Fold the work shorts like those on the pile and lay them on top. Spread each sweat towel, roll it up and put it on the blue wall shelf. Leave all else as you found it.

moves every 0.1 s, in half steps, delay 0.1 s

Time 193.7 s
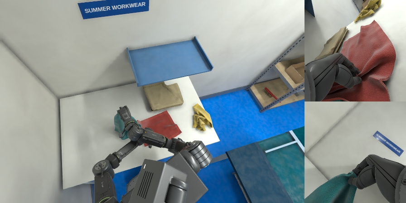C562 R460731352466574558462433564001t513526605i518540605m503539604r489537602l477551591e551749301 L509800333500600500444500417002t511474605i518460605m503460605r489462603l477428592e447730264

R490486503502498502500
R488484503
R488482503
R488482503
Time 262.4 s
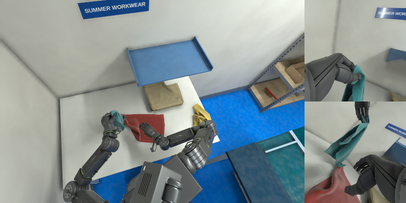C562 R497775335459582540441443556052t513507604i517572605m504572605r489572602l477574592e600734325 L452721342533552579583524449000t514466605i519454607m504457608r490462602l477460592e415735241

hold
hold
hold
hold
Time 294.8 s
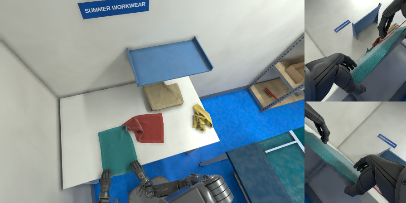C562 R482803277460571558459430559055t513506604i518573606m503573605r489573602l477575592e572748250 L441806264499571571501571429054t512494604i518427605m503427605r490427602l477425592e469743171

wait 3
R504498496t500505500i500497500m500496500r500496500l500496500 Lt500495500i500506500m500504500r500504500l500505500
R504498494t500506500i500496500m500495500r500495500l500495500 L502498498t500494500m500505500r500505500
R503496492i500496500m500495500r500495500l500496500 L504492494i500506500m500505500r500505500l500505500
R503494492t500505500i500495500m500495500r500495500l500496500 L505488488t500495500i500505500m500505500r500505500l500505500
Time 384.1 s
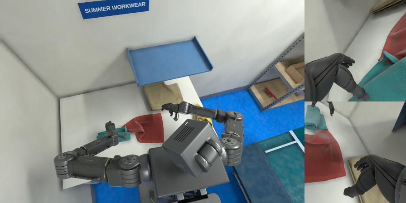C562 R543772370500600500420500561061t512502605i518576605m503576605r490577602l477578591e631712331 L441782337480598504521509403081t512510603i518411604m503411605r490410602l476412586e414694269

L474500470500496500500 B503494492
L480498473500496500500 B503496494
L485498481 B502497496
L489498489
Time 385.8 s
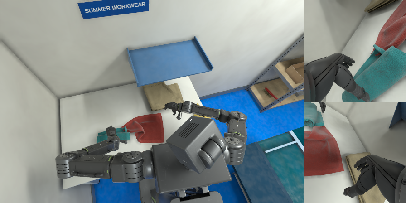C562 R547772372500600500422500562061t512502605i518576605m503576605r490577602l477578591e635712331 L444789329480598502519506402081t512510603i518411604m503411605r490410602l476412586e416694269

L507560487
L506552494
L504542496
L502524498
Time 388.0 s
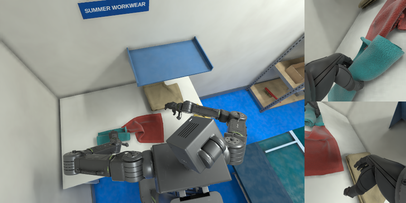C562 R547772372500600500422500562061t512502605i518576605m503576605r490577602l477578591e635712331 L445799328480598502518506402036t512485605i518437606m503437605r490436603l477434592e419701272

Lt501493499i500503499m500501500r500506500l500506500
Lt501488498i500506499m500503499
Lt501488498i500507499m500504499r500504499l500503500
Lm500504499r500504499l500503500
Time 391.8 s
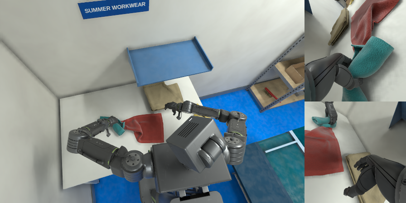C562 R547772372500600500422500562061t512502605i518576605m503576605r490577602l477578591e635712331 L439798355479597512423491437022t513478604i518443605m503444605r490449602l477447592e422692296

L502498502
hold
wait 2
L504492506500510502500
L507484516500518502500
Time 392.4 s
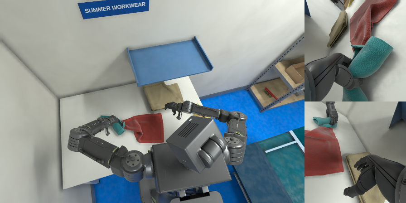C562 R547772372500600500422500562061t512502605i518576605m503576605r490577602l477578591e635712331 L439798356479597512422491439022t513478604i518443605m503444605r490449602l477447592e423692297

L508478522500526504500
L508478524498528504500
L510478523498528504500
L512482523498528504500
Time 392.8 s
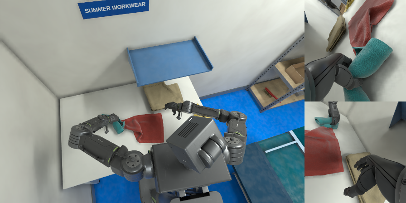C562 R547772372500600500422500562061t512502605i518576605m503576605r490577602l477578591e635712331 L440795359479597515414489450022t513478604i518443605m503444605r490449602l477447592e424689301

L512484523500528504500
L514488523500530504500
L514492521500530504500
L516496521500530504500e518514521
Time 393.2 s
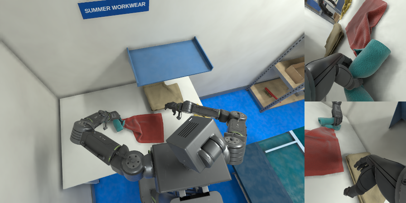C562 R547772372500600500422500562061t512502605i518576605m503576605r490577602l477578591e635712331 L442793364480596518407487465022t513478604i518443605m503444605r490449602l477447592e427689305

L516498521500530504500e517518517
L515498519500528504500
hold
L506498506500510502500
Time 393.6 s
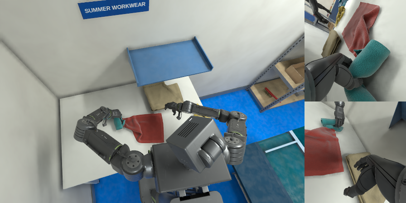C562 R547772372500600500422500562061t512502605i518576605m503576605r490577602l477578591e635712331 L444793367481596521403485481022t513478604i518443605m503444605r490449602l477447592e429691308

hold
hold
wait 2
L506498498500504500500
L510498499500510502500
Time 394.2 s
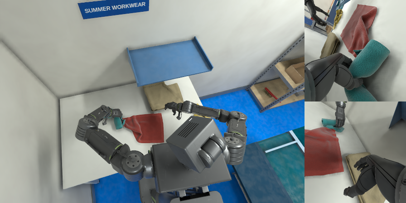C562 R547772372500600500422500562061t512502605i518576605m503576605r490577602l477578591e635712331 L445793368481596522403484484022t513478604i518443605m503444605r490449602l477447592e429691308

L518498499500520502500
L522498498500526504500
L526498498502530504500
L526500498502530504500
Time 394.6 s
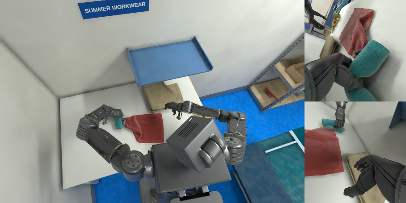C562 R547772372500600500422500562061t512502605i518576605m503576605r490577602l477578591e635712331 L447793368482595524402483495022t513478604i518443605m503444605r490449602l477447592e431691310

L526500496502532504500
L524500496500532504500
L524502496500532504500
L522504494500530504500
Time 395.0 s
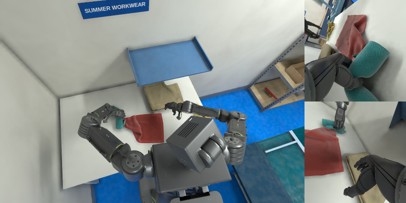C562 R547772372500600500422500562061t512502605i518576605m503576605r490577602l477578591e635712331 L451793368485595528403481512022t513478604i518443605m503444605r490449602l477447592e433692313

L518504495500526504500
L516504493500520502500
L510502495500512502500
hold
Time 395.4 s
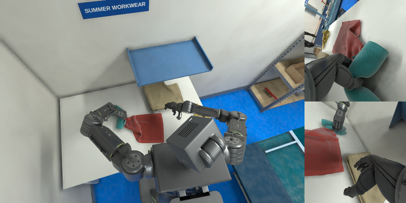C562 R547772372500600500422500562061t512502605i518576605m503576605r490577602l477578591e635712331 L454794368487595530406479526022t513478604i518444605m503444605r490449602l477447592e434692314

hold
L502498498500502500500
hold
hold
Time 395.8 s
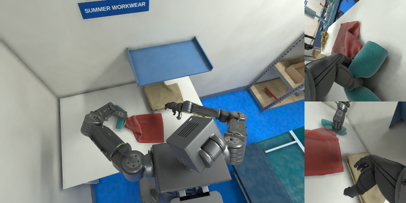C562 R547772372500600500422500562061t512502605i518576605m503576605r490577602l477578591e635712331 L454794368488595530406479528021t513478604i518444605m503444605r490449602l477447592e434692314

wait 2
L500502498t500501500i500499500m500499500r500499500l499498500
L496504498t500506500i500494500m500494500r500492500l499491501
L494508500t500511500i500489500m500489500r500484500l499486501
L490510501t499512500i500488500m500488500r500487500l499485500
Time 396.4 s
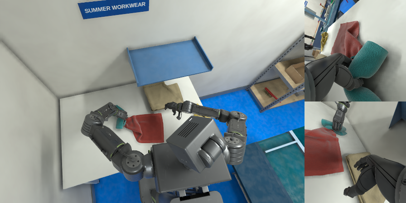C562 R547772372500600500422500562061t512502605i518576605m503576605r490577602l477578591e635712331 L454795368488595530406479528032t513483604i518438605m503438605r490441603l476439593e435693314

L490512501i500492500r500489499l501489499
L490512501
L492510501
L492508503r500499500
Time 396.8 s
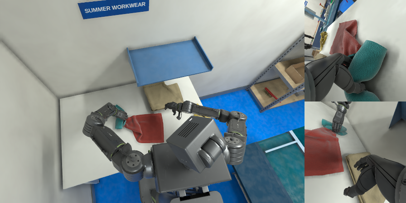C562 R547772372500600500422500562061t512502605i518576605m503576605r490577602l477578591e635712331 L452797368488595530406479528049t512491604i517430605m503430605r490430602l477428592e436696314

L494506500
hold
hold
hold
L494502500t500505501i501495501m500495500r500494500l500497500
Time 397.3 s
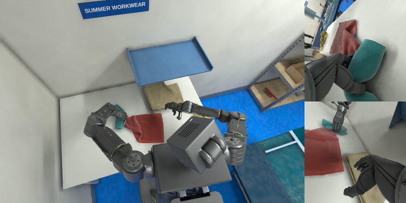C562 R548772372500600500422500562061t512502605i518576605m503576605r490577602l477578591e635712331 L452798368489595530406480528049t512492604i517429605m503430605r490430602l477428592e436697314

L488498501t500511500i501488500m500489500r500489500l500493498
L486496501t501515500i502484500m500484500r500487500l500489496
L488496501t501514499i502479496m500485500r500488500l500489495
L492496501i502482494
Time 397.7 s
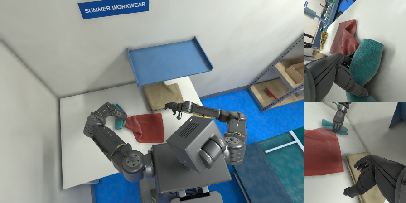C562 R547772372500600500422500562061t512502605i518576605m503576605r490577602l477578591e635712331 L450797369488595530406480528080t513507604i517414605m503414606r489416602l477417589e436696314

L494496500t500504499i502489495r500494500l499495497
L494494500i501496498
L494492500i501501501
L492492501i500505502
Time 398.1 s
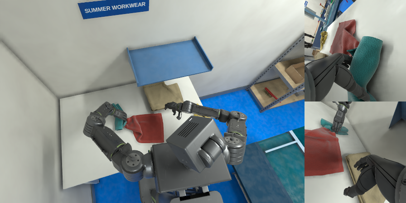C562 R547772372500600500422500562061t512502605i518576605m503576605r490577602l477578591e635712331 L449796369488595530406479528081t513511603i519404601m503410606r489410602l477415587e436696314

L492492501i500508503
L494492500i499506503
L498490500i499502502
L500476498
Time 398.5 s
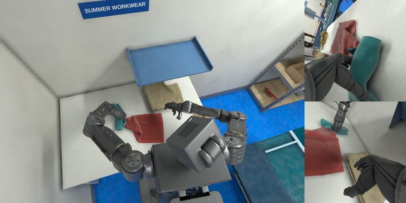C562 R547772372500600500422500562061t512502605i518576605m503576605r490577602l477578591e635712331 L447795370488595530406479528081t513511603i518411604m503410606r489410602l477415587e435695314

L502458496
L503436492500496498500
L503422488498490498500e460448469
L509424481498480496500e457452461
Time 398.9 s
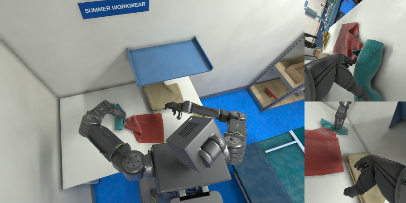C562 R547772372500600500422500562061t512502605i518576605m503576605r490577602l477578591e635712331 L447787369488595530406479526081t513511603i518413605m503410606r489410602l477415587e431688311

L514434477496472494500e461462459
L520448468493464492500e465468456
L523456464493462490500e469474460
L529464458493462490500e471476456
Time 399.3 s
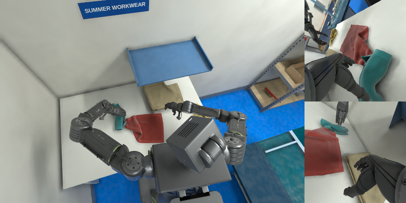C562 R547772372500600500422500562061t512502605i518576605m503576605r490577602l477578591e635712331 L450777364486596525402483509081t513511603i518413605m503410606r489410602l477415587e424682304

L531470456493462490500e473480454
L535474455493462490500e477488458
L535478457493460490500e479492457
L535482461493460492500e483494463
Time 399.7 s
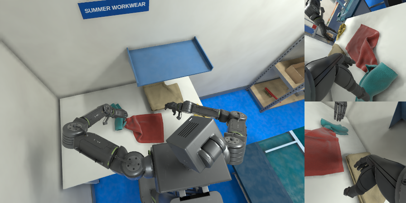C562 R547772372500600500422500562061t512502605i518576605m503576605r490577602l477578591e635712331 L455773357486597518402488488081t513511603i518413605m503410606r489410602l477415587e420679296

L534486465496460494500e486494467
L536488467498460494500e490494477
L540490469500460494500e490492477
L544490469499460492500e493492482
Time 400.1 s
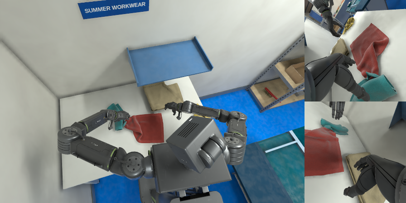C562 R547772372500600500422500562061t512502605i518576605m503576605r490577602l477578591e635712331 L460771352485598513407490465081t513511603i518413605m503410606r489410602l477415587e417677291

L546490473499462492500e495502484
L546492475499466492500
L551494478501470492500e496536474
L545494483502474494500e494564450
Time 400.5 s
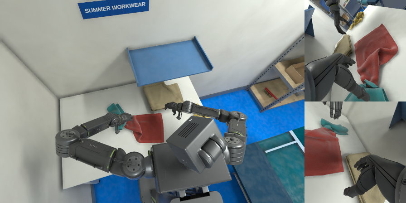C562 R547772372500600500422500562061t512502605i518576605m503576605r490577602l477578591e635712331 L468770348487599510415494448081t513511603i518413605m503410606r489410602l477415587e416679288

L541494487502478496500e499590436
L527494488502478498500e507600427
L524494492502480498500e517604429
L522494492502482498500e527608428
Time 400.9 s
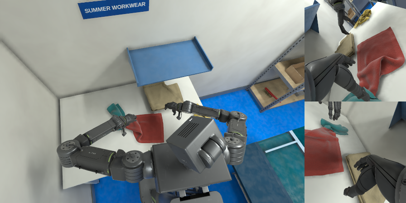C562 R547772372500600500422500562061t512502605i518576605m503576605r490577602l477578591e635712331 L475769346488599508422496438081t513511603i518413605m503410606r489410602l477415587e417694277

L523496490502478498500e544620421
L531496484502470498500e572644411
L541496481500464496500e604658406
L547496479500458496500e634660412
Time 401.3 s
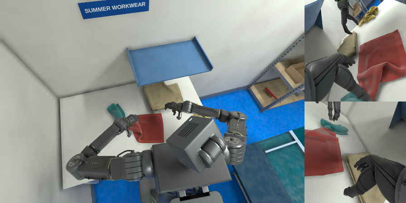C562 R547772372500600500422500562061t512502605i518576605m503576605r490577602l477578591e635712331 L481769344489599507431498428081t513511603i518413605m503410606r489410602l477415587e427716264

L555498480500456496500e657644423
L561498482500456496500e670626438
L561498486500460496500e667598452
L555498488500466496500e642570468
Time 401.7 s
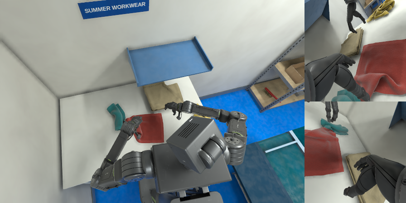C562 R547772372500600500422500562061t512502605i518576605m503576605r490577602l477578591e635712331 L490768341491599504450499413081t513511603i518413605m503410606r489410602l477415587e453738252

L542496493500476496500e605542480
L526496496e562522492
hold
hold
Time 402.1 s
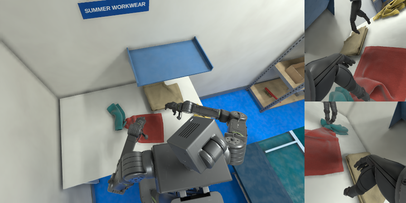C562 R548772372500600500422500562061t512502605i518576605m503576605r490577602l477578591e635712331 L495768340492600503460500408081t513511603i518413605m503410606r489410602l477415587e466743250

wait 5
L500500498
hold
hold
hold
R502498500
R504498502 B498501502
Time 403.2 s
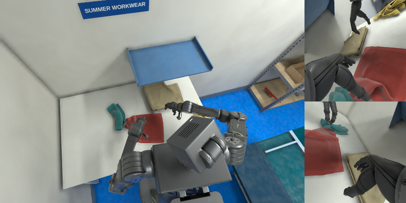C562 R548772372500600500422500562061t512502605i518576605m503576605r490577602l477578591e635712331 L495768340492600503460500409081t513511603i518413605m503410606r489410602l477415587e466743250

R508498505500502500500 B497502503
R510498505 B496503504
R515498507 B496503504
R517500511500502500500 B495504505
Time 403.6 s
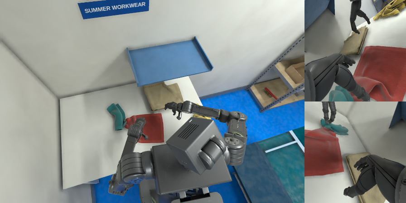C562 R547772371499600500422500562061t512502605i518576605m503576605r490577602l477578591e634712330 L494768338492600503460500408081t513511603i518413605m503410606r489410602l477415587e465743247

R521500515500504500500 B494504506
R523500518 B493505507
R525498518500504500500 B492505508
R530498520500504500500 B491506509
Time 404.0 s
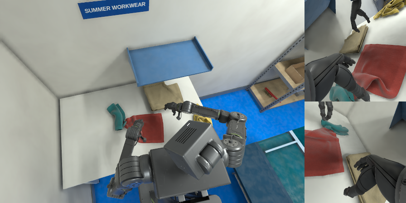C562 R547772371499600500421500562061t512502605i518576605m503576605r490577602l477578591e633710328 L491768335492600503462500407081t513511603i518413605m503410606r489410602l477415587e464743242

R532498522502506500500 B490506510
R534498526 B490507510
R536498527500506500500 B490507510
R538498529500506500500 B489507511
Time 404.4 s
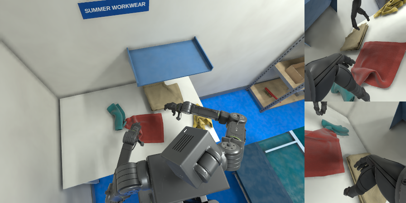C562 R546772371499600500421499562061t512502605i518576605m503576605r490577602l477578591e631708326 L486768328492600503465500406081t513511603i518413605m503410606r489410602l477415587e462743235

R540498531500506500500 B488508512
R544498531500506500500 B487508513
R544498531500506500500 B487508513
R544498533500508500500 B487509513
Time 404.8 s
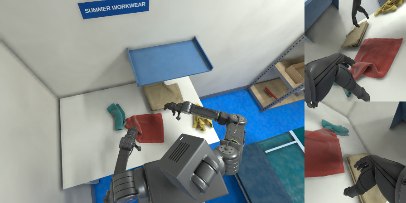C562 R546772370499600499421500561061t512502605i518576605m503576605r490577602l477578591e628706322 L481768320492600502469500405081t513511603i518413605m503410606r489410602l477415587e461743226

R547498535500508500500 B487509513
R547500537502508500500 L500500498 B486509514
R549498537502508500500 B486509514
R551498534502508498500 B486510514
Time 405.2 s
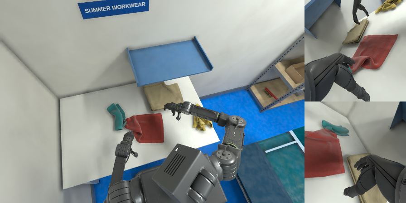C562 R546772370499600500421499561061t512502605i518576605m503576605r490577602l477578591e625704319 L475768311492600502473500404081t513511603i518413605m503410606r489410602l477415587e459743216

R549498535500506500500 B486509514
R549500537500508500500 B486509514
R549500537500508500500 B486509514
R549498537500508500500 B486509514
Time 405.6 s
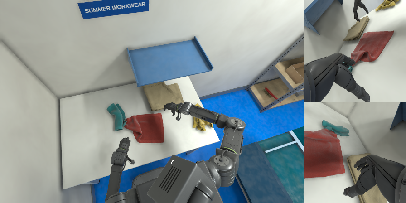C562 R546772370499600500421500562061t512502605i518576605m503576605r490577602l477578591e621702315 L470768301492600502477500403081t513511603i518413605m503410606r489410602l477415587e458743205

R547498535500508500500e508484501 B487509514
R547498535 B487509513
R545498535500506500500 B487509513
R544498533502506498500 B487509513
